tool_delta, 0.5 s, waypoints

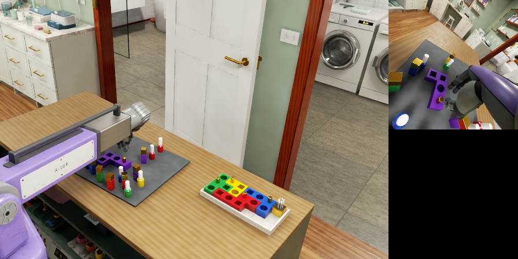R -246 869 1276, 1 100 0, -62 0 78, 19, tips 15 31 122, 24 65 123, 7 65 123, -9 31 78, -18 32 70. Base. Camera 982, 3 52 86, 100 -5 0

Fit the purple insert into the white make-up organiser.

R501497535500500500505t500497500i500502500m500502500r500500499l500500501 B500500500
